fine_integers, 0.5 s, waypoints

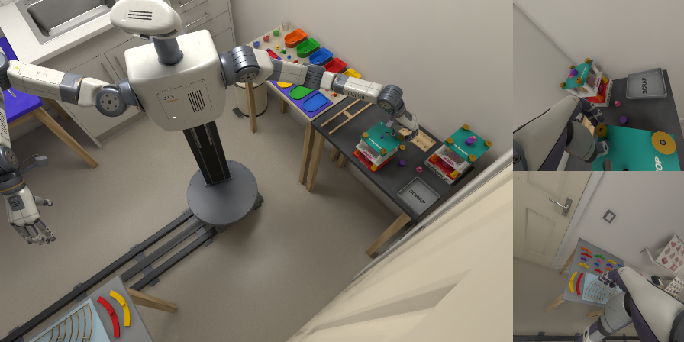R 390 -488 405, 0 0 -100, 100 0 0, 96, tips 15 -12 123, 21 106 124, 4 106 125, -13 107 122, -28 104 102. L 355 783 165, 0 0 -100, -55 -83 0, 32, tips 15 -23 125, 24 -70 125, 6 -70 125, -10 -40 64, -21 -39 56. Base. Camera 891 60 1276, -46 9 -88, 30 95 -6
39007,-48767,40482,-22205,-22217,-7,9600,1493,-1203,12306,2112,10564,12424,394,10633,12532,-1255,10668,12163,-2815,10436,10223,35508,78317,16463,30081,-9023,-10,3222,1456,-2294,12452,2375,-7036,12526,648,-6995,12474,-994,-3961,6361,-2127,-3858,5641,0,0,0

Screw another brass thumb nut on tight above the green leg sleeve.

39037,-48740,40491,-22203,-22217,-6,9600,1492,-1200,12307,2112,10562,12425,393,10631,12533,-1256,10666,12164,-2815,10434,10224,35475,78286,16438,30703,6601,-54,3209,1457,-2315,12453,2351,-6996,12520,647,-6976,12492,-994,-3961,6561,-2115,-3837,5899,0,0,-2
